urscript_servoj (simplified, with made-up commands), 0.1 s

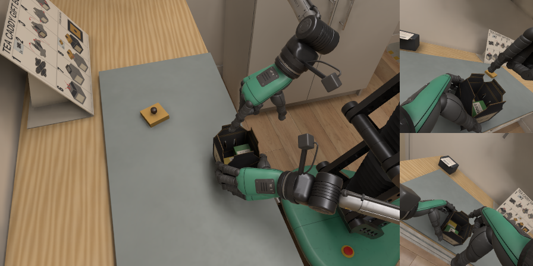R joints 76 29 -84 110 40 -86 79, 474 0 171, -1 0 -100, 100 2 -1, 72, tips 15 -12 123, 15 106 124, 6 44 74, -10 40 66, -22 39 60. L joints 32 41 -53 94 67 -21 45, 517 34 74, -1 -83 -56, -100 1 0, 93, tips 15 9 124, 21 -99 125, 4 -98 125, -12 -98 122, -28 -93 108. Torso joints 312. Base. Camera 712 455 742, -14 -62 -77, -97 25 -2
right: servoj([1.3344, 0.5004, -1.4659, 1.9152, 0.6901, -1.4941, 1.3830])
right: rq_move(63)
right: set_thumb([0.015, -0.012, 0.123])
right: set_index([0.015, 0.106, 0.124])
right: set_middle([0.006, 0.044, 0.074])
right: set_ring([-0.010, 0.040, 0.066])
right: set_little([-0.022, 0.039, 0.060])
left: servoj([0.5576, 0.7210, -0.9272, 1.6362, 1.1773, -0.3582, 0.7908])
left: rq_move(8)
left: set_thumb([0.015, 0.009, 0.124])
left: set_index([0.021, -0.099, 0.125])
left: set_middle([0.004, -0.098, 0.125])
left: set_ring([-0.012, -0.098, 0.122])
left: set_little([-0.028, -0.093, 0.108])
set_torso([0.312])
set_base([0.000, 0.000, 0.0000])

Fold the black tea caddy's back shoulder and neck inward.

right: servoj([1.3265, 0.5012, -1.4712, 1.9091, 0.6811, -1.4843, 1.3829])
right: rq_move(104)
right: set_thumb([0.015, 0.003, 0.125])
right: set_index([0.015, 0.098, 0.126])
right: set_ring([-0.010, 0.040, 0.067])
right: set_little([-0.021, 0.040, 0.060])
left: servoj([0.5580, 0.7184, -0.9320, 1.6287, 1.1831, -0.3607, 0.7857])
left: rq_move(48)
left: set_thumb([0.013, -0.007, 0.127])
left: set_index([0.020, -0.090, 0.127])
left: set_middle([0.004, -0.089, 0.125])
left: set_ring([-0.012, -0.096, 0.122])
